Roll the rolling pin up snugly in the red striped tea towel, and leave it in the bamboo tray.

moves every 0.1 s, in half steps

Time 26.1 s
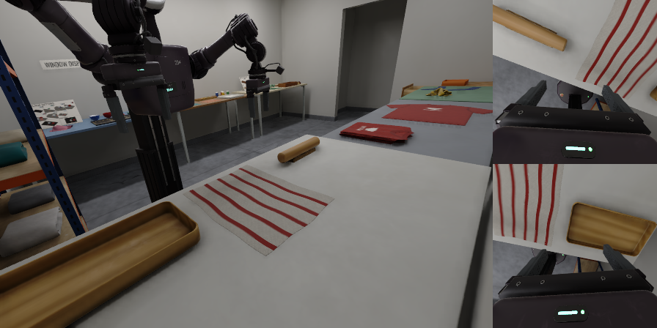C524 R440529378500600500451500413110e372447412 L509547473500600500451500413110e498463545

R499498504 L499498502
B503500495
R499498502 B511500482
L501500502 B522500465
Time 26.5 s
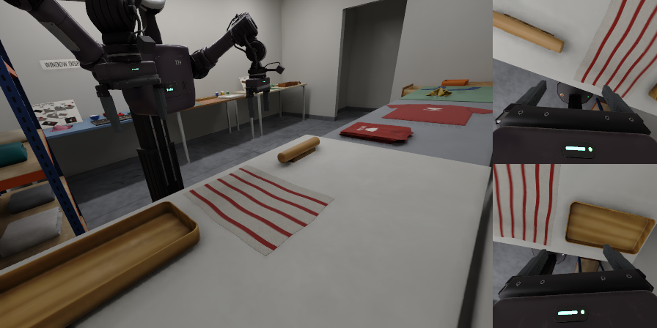C524 R436528376500600500448500415110e371447411 L509547468500600500448500415110e500463542

B531500449
B538499439
B541498435
B539498437
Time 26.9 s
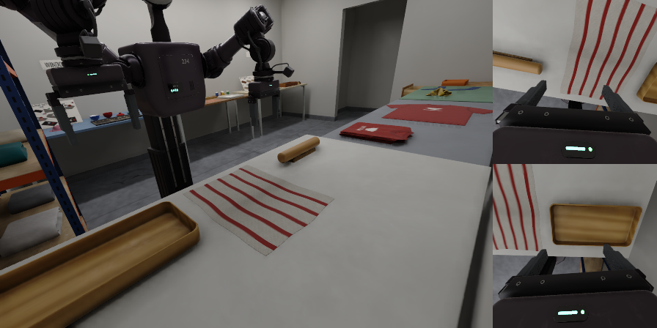C524 R424530360500600500433500426110e365447408 L512548436499600500433500426110e515463514

B535499443
B527500454
B518500469
B507500487
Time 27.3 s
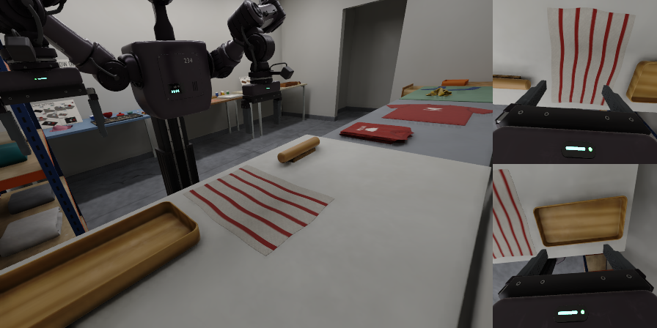C524 R412529352500600500424500434110e358447407 L509547417500600500424500435110e523462491

hold
hold
hold
hold
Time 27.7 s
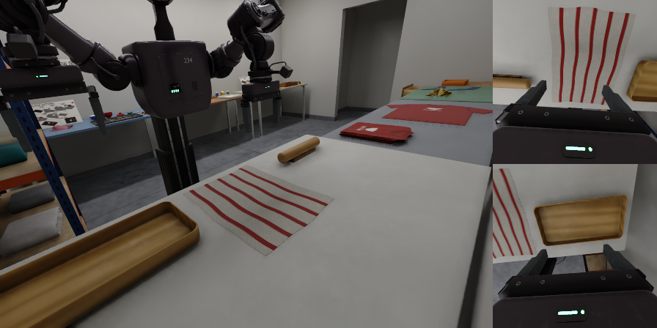C524 R412529353500600500425500434110e359447407 L509547419500600500425500434110e523462491

hold
hold
hold
hold
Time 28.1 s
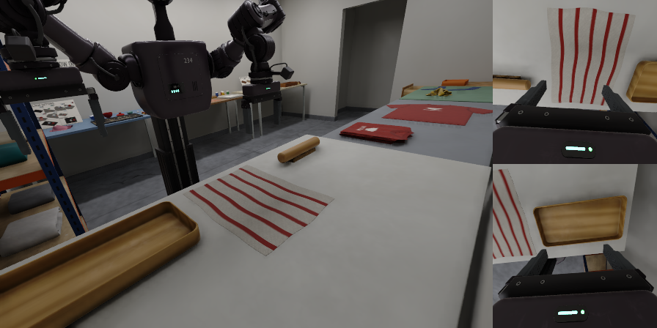C524 R412529352500600500425500434110e359447407 L509547418500600500425500434110e523463490

R505520526497482495493 L520512538496518499500
R512546545494464491483 L541528572493536498495
R516560560491452488500 L554538596491546498500
R519564567490446486474 L560540604489552497492e549512609
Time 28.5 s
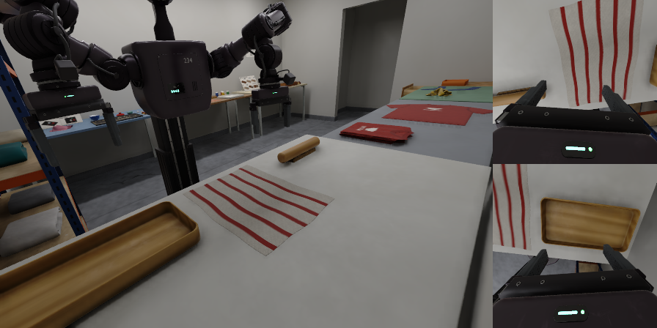C524 R415540362508600496446501416105e350452407 L518554433501600495409498458108e532464504

R520570569492444486500 L560542606489554497500e539516618
R519572565492444486477 L560540604491554496497e531526620
R519572565490444484500 L557542601491554496500e528552625
R519570567490444484490 L557542601489554497497e518566632
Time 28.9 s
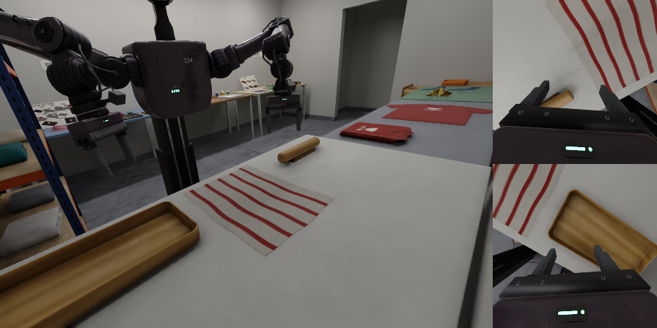C524 R419556376521598496487498401068e340463407 L531563455499599486400499498096e540471532

R518568570490444486500 L558542605491556496500e504578635
R516568570490444486491e483536492 L560540606491556496497e487582627
R516570570492444486500e491534490 L559542607491554496500e474582616
R516570570492444486490e496536485 L558542605490554494497
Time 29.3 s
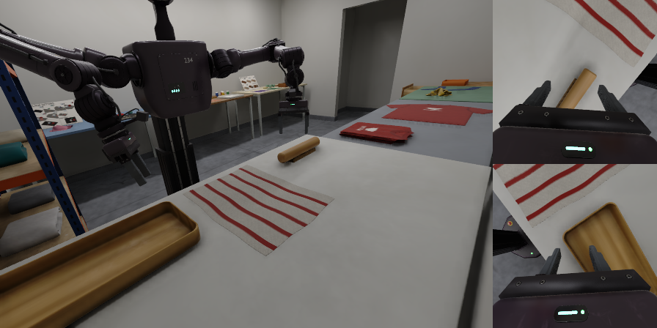C524 R423572391532595501529491405049e335471405 L544572478495598479408503538090e537489561

R516570568490444484500 L558542603488556495500
R515568564490446484495 L557540601491554496500
R511560557493454487500 L548536589493546496500
R507546544494464491500 L536526569493538496500
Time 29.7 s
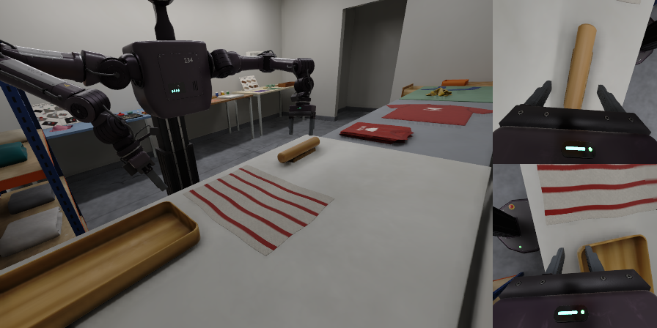C524 R427586405540591508560481422040e334482401 L556581499489596475428509568090e527501577

R502524524497480495500 L519514541495522497500
L505502513499508498497
L498498501502502499497
R498498499500500500500 L498498499502500499497
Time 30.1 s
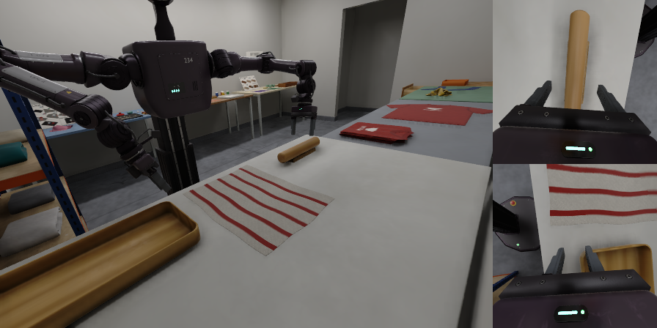C524 R427588406541591510564479426040e334486401 L558582502488596475433510573087e525502579

L498498499500498500497
hold
hold
hold
hold
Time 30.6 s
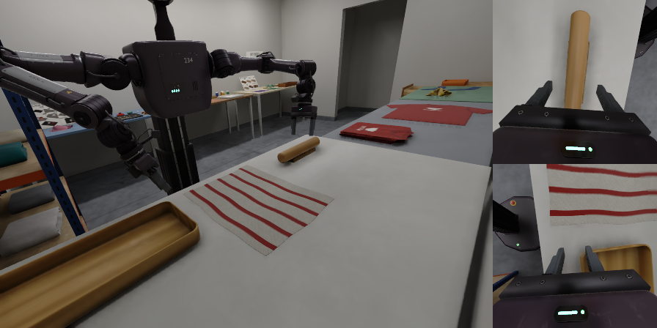C524 R427588406541591510564479426040e334487401 L558582502488596475432510573087e525502579

R496498501 L496498501
R494498502 L496496501
hold
hold
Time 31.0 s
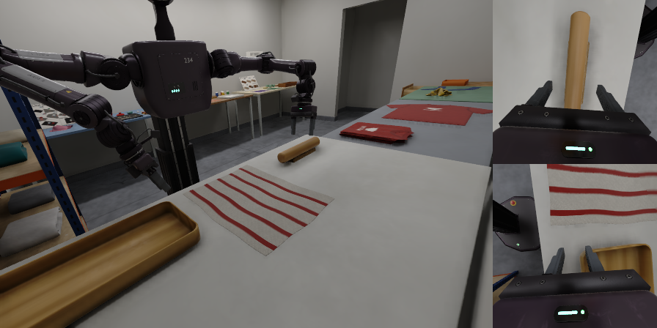C524 R427587406541591510564479426040e334485401 L558582502488596475432511573087e525502579

hold
L494526491507500504489
L489554482513500511485
L487566481511500510500
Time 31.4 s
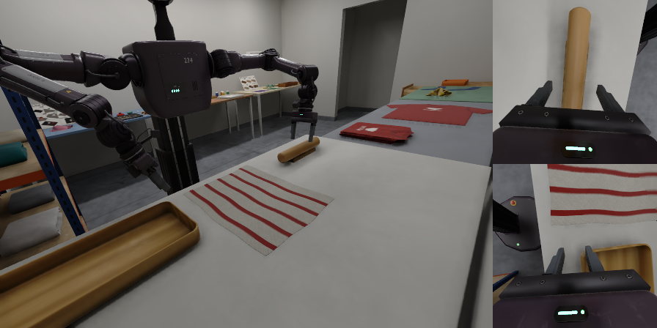C524 R427587407541591510564479426040e334485401 L557590499483597481432503573083e530499573

L486564485505500505500e528496458
L487550491502500501500e519506470
L491534496
L493516498
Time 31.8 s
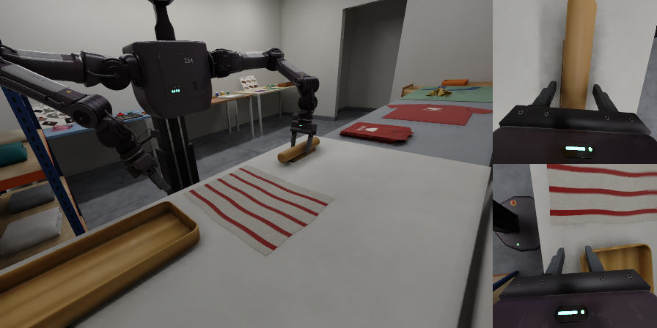C524 R427587406541591510564479426040e334485401 L554600497481597483432500573072e534498567

hold
R498500501
L501498502500500500464
hold
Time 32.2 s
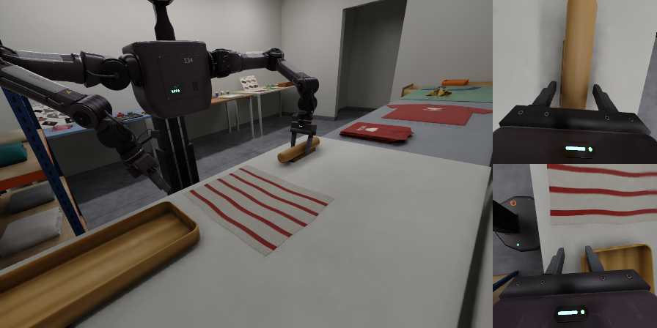C524 R427588406541591510564479426040e334486401 L554600497481597482432500573072e534498567

hold
hold
hold
hold
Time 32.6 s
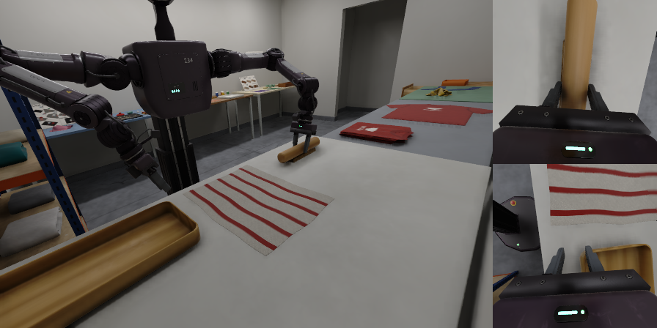C524 R427588407541591510564479426040e334486401 L555600497481597482432500573048e534498567

hold
hold
L496494499
R500500506499500502500e492540502 L490466494
R502502508498500507500 L481438482
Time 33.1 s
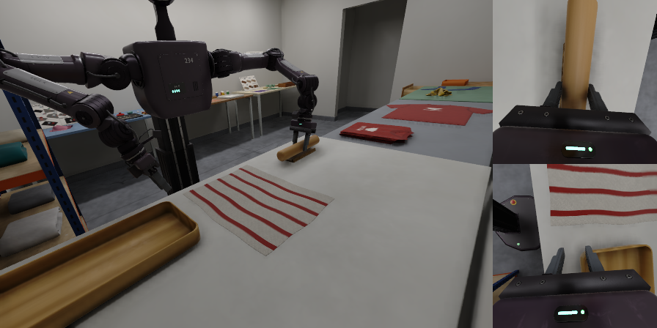C524 R428588407539591509565480426040e333488401 L554596496481597482432500573047e534498568

R501504510498502509500 L459444461
R499506511499502511500 L437470440500502500500
R501506512499502513500 L428490428
R507506513497500513500 L429498425
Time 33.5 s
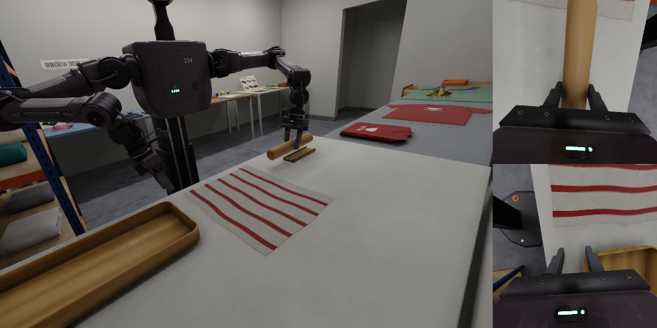C524 R429589409532594508565484426040e332516404 L540590483482597483432500574047e536497563

R510506514497500513500 L428502428
R508504516497500513500e550548479 L428502430
R508504516497500513500e551512464 L426502430498502501500e524490424
R506504515495502514500e554486453 L426500430e520490416
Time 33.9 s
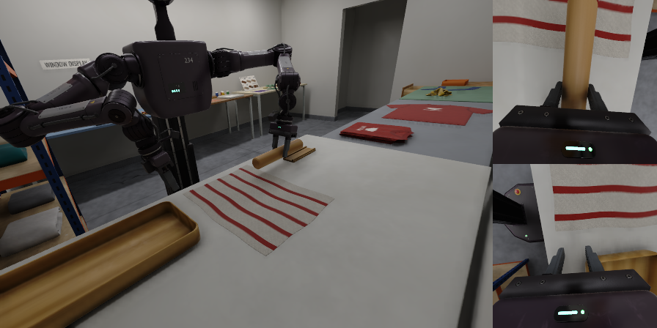C524 R431590413522597506566489426040e342527400 L525592467481597483433500574047e542495549

R506504515497502513500e553474451 L428500430500502500500
R506504515497500511500e552466454 L428500430
R508504514497500511500e559466456 L428500428
R506504515497502513500e564466459 L428502430498502501500
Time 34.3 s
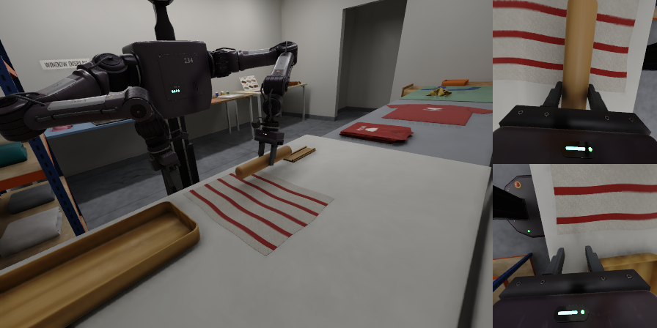C524 R433592415513599503566493425040e354520390 L509593451481597483433500575047e545495529

R506504515499502513500e566468467 L428502430
R505504513497500513500e564466469 L428500430
R503504512497500511500e562472478 L429500432
R503502512497500511500e553478480 L431500431500502500500
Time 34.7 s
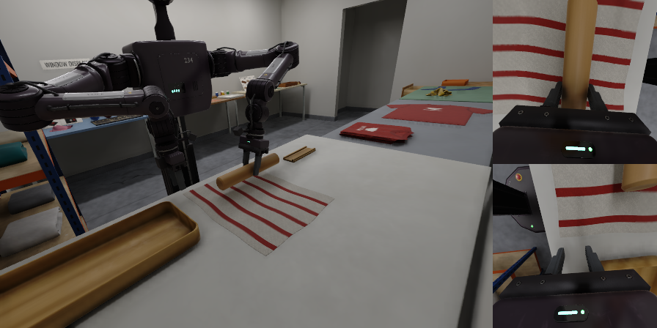C524 R434593418504600501566498425040e367513383 L493594435481597483434500575047e542497508

R503500510498502509500e545486488 L436500438
R502500508500502506500e531488492 L448498449
L471498475
hold
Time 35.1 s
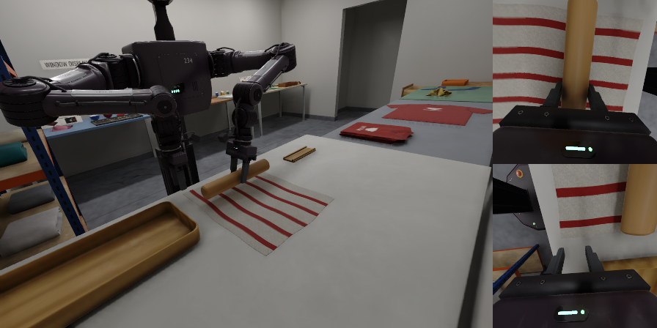C524 R435593418500600500565500424040e374511382 L484595425481597484434500575047e536498494

R502498506 L501496504
hold
hold
hold
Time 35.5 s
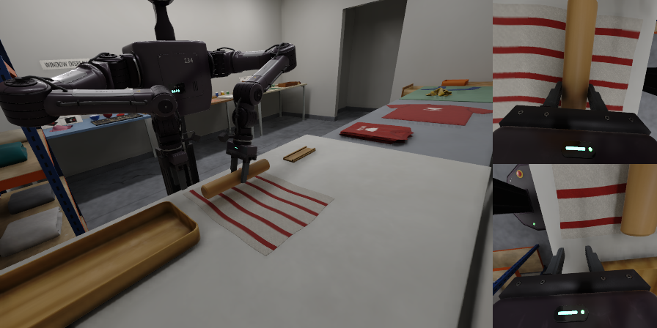C524 R435593419500600500565500424040e374511382 L484594426481597483434500575047e536498494

L502496501
R501498504 L503496503
hold
hold
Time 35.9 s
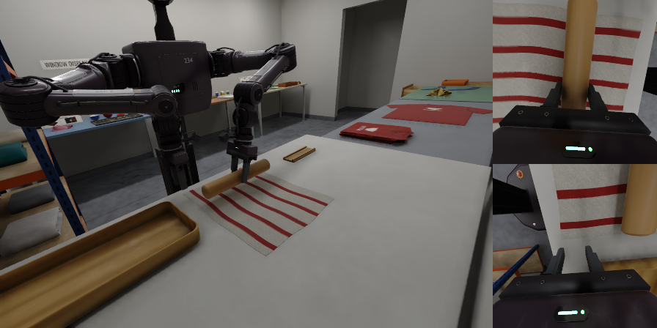C524 R435593419500600500565500424040e375511382 L485594426481597483434500575047e536498494

hold
hold
L501518502
L501536502498500501500
R501500502 L501534502
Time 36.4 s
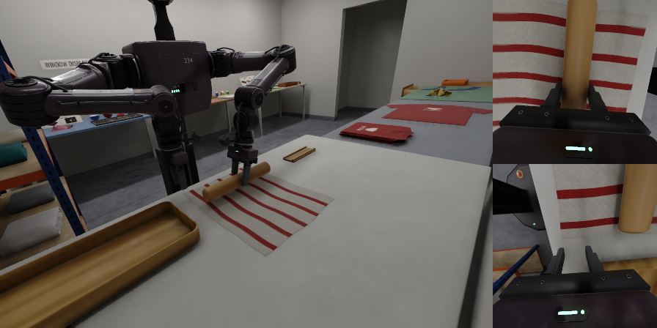C524 R435593419500600500565500424040e375511382 L485599425481597483434500575047e536501494

L501524502500500500523
L499512502
hold
L499502504
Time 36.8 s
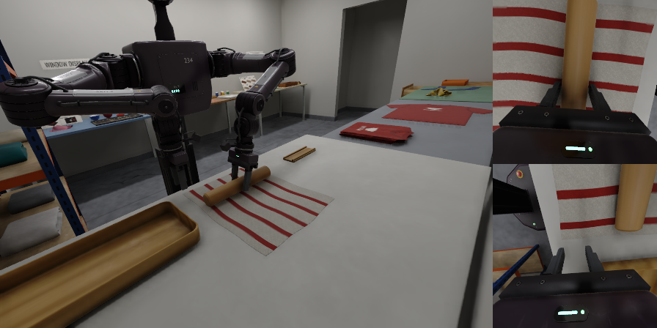C524 R435593419500600500565500424040e375511382 L485602425481597483434500576063e536503493

hold
hold
L501492504
L507462511
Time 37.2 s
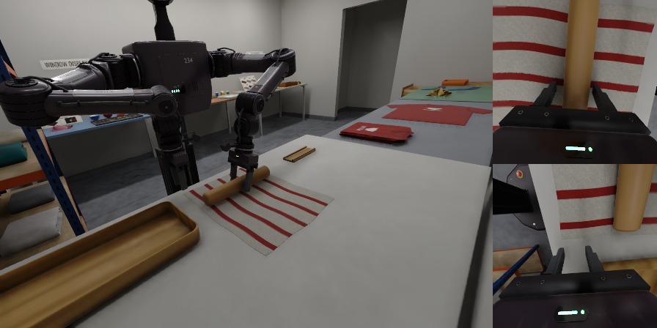C524 R435593419500600500565500424040e375511382 L485602426481597483434500576070e536503494

L511432520
L502434547e521460542
R502498506 L488452575
R518504520e538490494 L481482594501500498500
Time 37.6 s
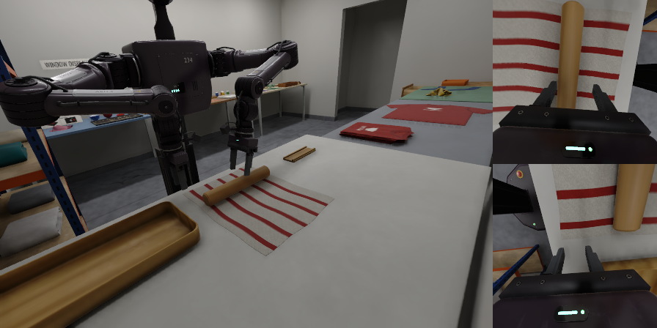C524 R435593419500600500565500424040e375511382 L485589435481597483434500575070e540496503

R537512538e577482493 L480504598505500495482
R549516547498498501500e598480495 L491524593513500486500
R550516551e602482505 L501536582519500479470
R543514545e589482510 L502538572521500478500
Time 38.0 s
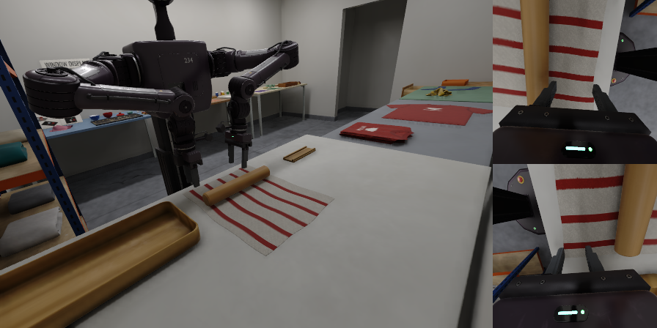C524 R445596428500600499566500425040e394507381 L483594455490599491434501575067e541496505

R532510535e569486513 L502532557520500480500
R516506521500500500500e537492507 L500518533511500487500
R504500507e511498503
Re500496500
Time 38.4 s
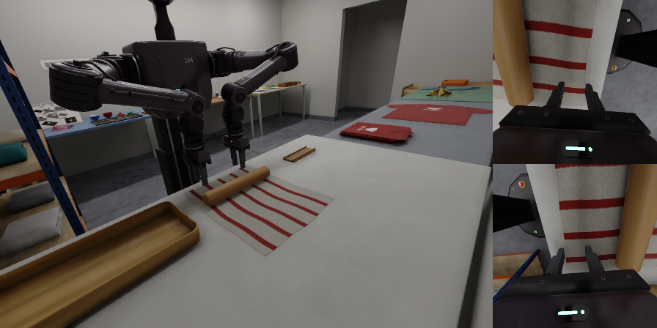C524 R450598433500600499566500425040e404505383 L484598463500600500434500575040e539497499

hold
hold
hold
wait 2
L496498501
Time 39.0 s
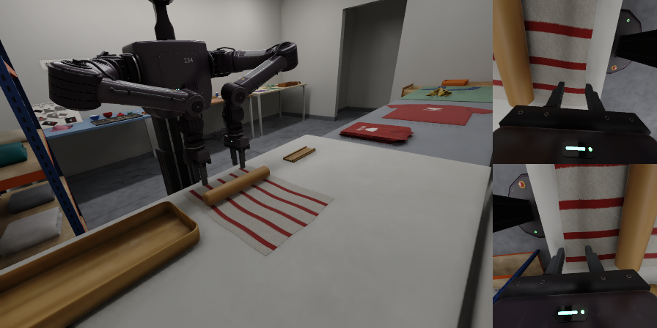C524 R450598433500600500566500425040e404504382 L484598462500600500434500575040e539497499

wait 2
L499500502
hold
R499504502 L499502502
R498520501e504502501 L499518502
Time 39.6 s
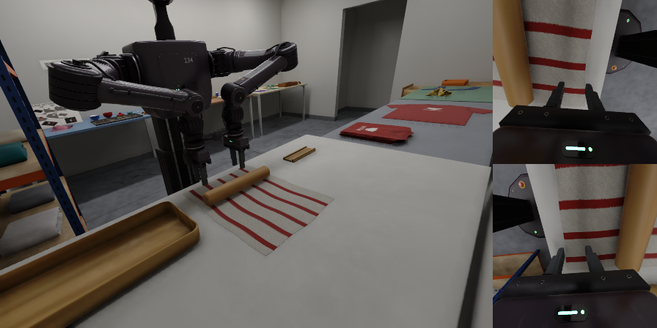C524 R450598433500600500566500425040e404505383 L483598463500600500434500575040e538497499

R499536498e508498500 L497536503
R499534496e509502504 L498536501
R499526498500502500490e505508503 L500526500500500500490
L500512500
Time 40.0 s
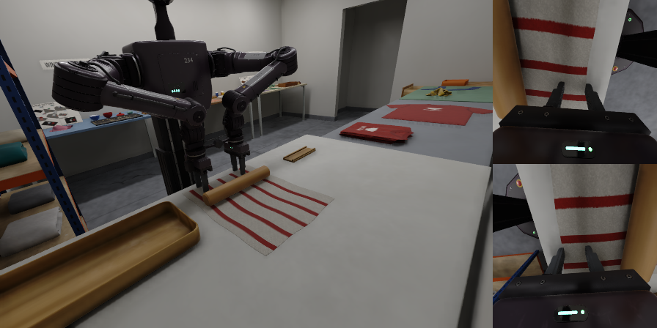C524 R450605432500600500566500425040e405505383 L483605462500600500434500575040e538501498

R502508499500500500490 L502508499500500500490
R505508495500500500490 L505508497
R508508492500500500490 L509508494500500500490
R510508489500500500490 L510508491500500500490
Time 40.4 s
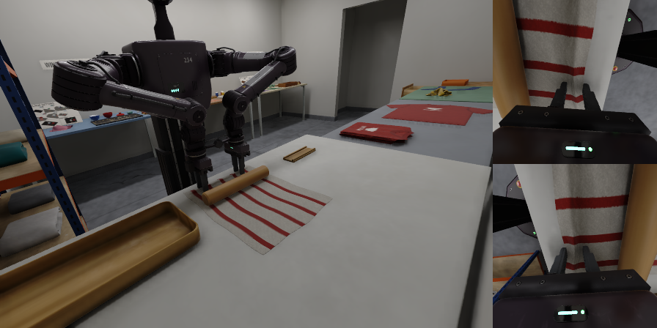C524 R450605432500600500566500425025e405505383 L483605462499600500435500576030e538501498

R508508490500500500490 L512508489500498500490
R508508490499500498490 L512508491
R508508490499500498492 L510508491499500498490
R506508490498500501494 L507508494499500498490
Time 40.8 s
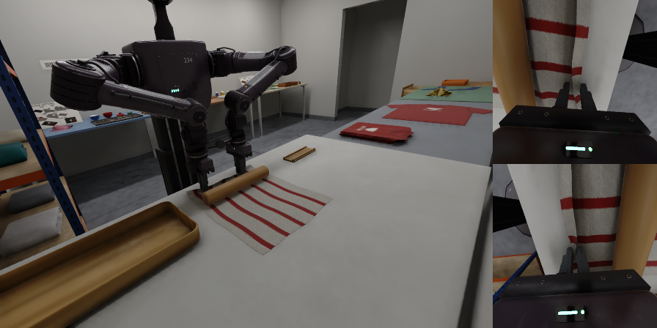C524 R452605430500600500566500425007e405505383 L485605460500600500434500576021e538501498

L505508497500500500490
R501508496 L505508497500500500490
hold
L502508501500500500493
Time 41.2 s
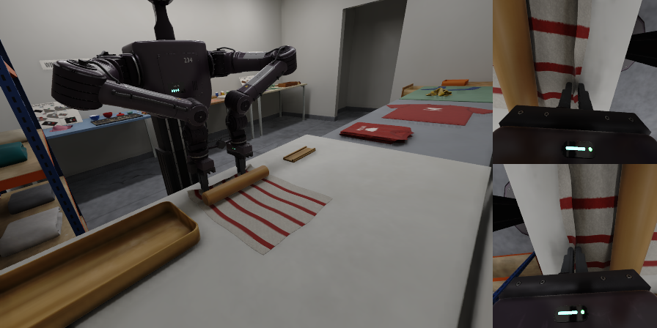C524 R453605429500600500566500425003e405505383 L486605459500600500435500576012e538501498

L501508502500500500494
L501508502499498498494
L501508502499498498494
L501508502500500500500
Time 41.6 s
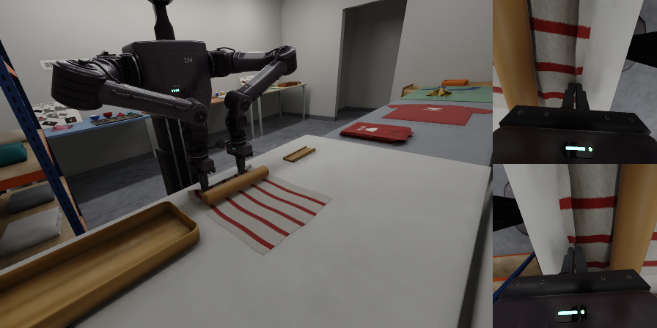C524 R453605429500600500566500425003e405505383 L486605459500600500434500575004e538501498

hold
hold
hold
hold
R501478498 L504478499
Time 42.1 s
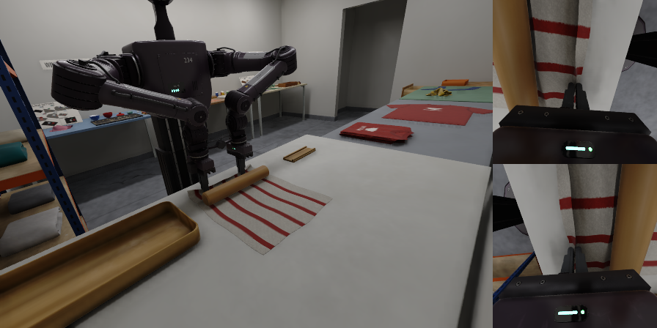C524 R453604429499600500566500425003e405505383 L486604459500600500434500575003e538501498

R504446493 L509446494
R514422482e495436497 L519420479e503448512
R527416468e498422501 L529416468e501444510
R543436452e501442504 L543436452e499458504
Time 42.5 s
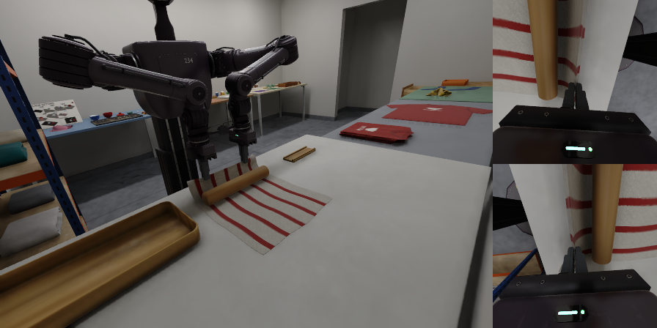C524 R458588423500600500566500425003e404493382 L492588453500600500434500575003e539492501

R556466436e510460508 L556466436e496478493
R562496428e523470510 L562496428e491494480
R562514428e530488511 L563516430
R554522438 L554524438
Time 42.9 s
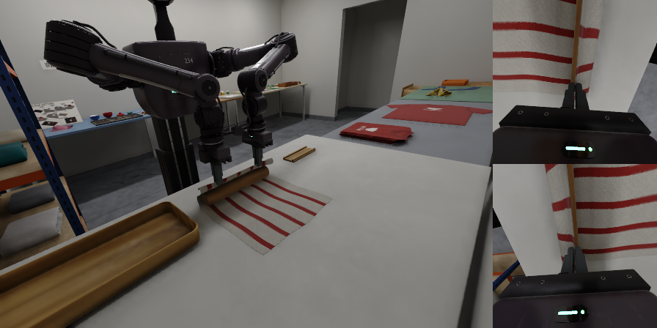C524 R470588409499600500566500425003e408487385 L504588439500600500434499575003e537489498

R545524449 L545524449
R534526462 L534524462
R525526471 L524526471
R514526482 L516526481
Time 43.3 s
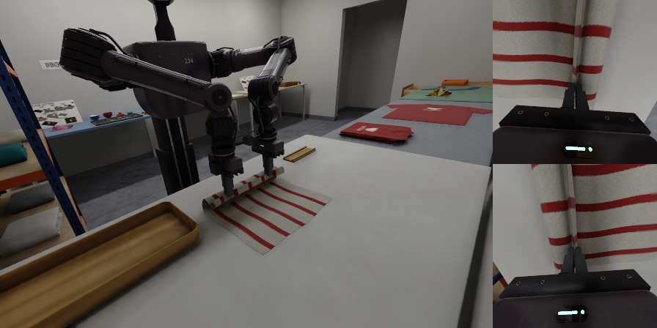C524 R478593400499600500566500425003e414490386 L512594430500600500434499575003e535493493

R508526490499500498512 L508524490500500500512
L501516498
R498504501
L499500502
